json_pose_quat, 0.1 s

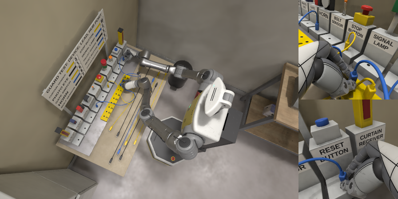R 781 -371 62, 47 53 -71, 77 -64 3, 2, tips 16 37 134, 18 61 135, 7 49 68, -11 47 60. L 686 -163 62, 62 -35 -70, -51 -86 -3, 1, tips 17 -38 134, 17 -63 136, 7 -49 68, -11 -47 60. Base. Camera 341 439 1580, 4 -34 -94, -91 -40 10
{"right": {"position": [0.781, -0.371, 0.062], "rotation": [0.151, -0.833, -0.398, -0.353], "gripper": 0.002, "thumb": [0.016, 0.037, 0.134], "index": [0.018, 0.061, 0.135], "middle": [0.007, 0.049, 0.068], "ring": [-0.011, 0.047, 0.060]}, "left": {"position": [0.686, -0.163, 0.062], "rotation": [0.090, 0.888, -0.249, 0.376], "gripper": 0.001, "thumb": [0.017, -0.038, 0.134], "index": [0.017, -0.063, 0.136], "middle": [0.007, -0.049, 0.068], "ring": [-0.011, -0.047, 0.060]}, "base": [0.000, 0.000, 0.000]}

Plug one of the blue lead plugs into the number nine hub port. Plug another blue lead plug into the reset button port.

{"right": {"position": [0.781, -0.371, 0.053], "rotation": [0.153, -0.835, -0.397, -0.349], "gripper": 0.000, "thumb": [0.021, 0.069, 0.120], "index": [0.023, 0.030, 0.118], "middle": [0.007, 0.048, 0.067], "ring": [-0.011, 0.046, 0.060]}, "left": {"position": [0.687, -0.163, 0.052], "rotation": [0.091, 0.891, -0.249, 0.369], "gripper": 0.000, "thumb": [0.020, -0.071, 0.119], "index": [0.024, -0.029, 0.119]}}
